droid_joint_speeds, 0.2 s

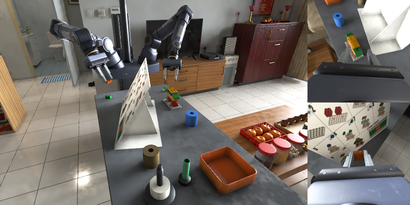R joints 50 49 67 79 127 -55 -21, 622 -287 202, 45 32 -84, 59 -81 1, 31. L joints 19 44 31 104 69 -9 62, 599 79 137, 61 -44 -65, -58 -81 0, 54. Torso joints 477. Base. Camera 1443 -394 483, -81 35 -47, 40 91 -2

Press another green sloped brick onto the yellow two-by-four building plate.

[-0.01, 0.00, 0.00, 0.00, 0.00, 0.00, 0.00, 1.00, -0.64, -0.36, -1.34, 0.11, 0.11, 1.40, -0.29, 0.51, -0.001, 0.000, 0.000, 0.00]
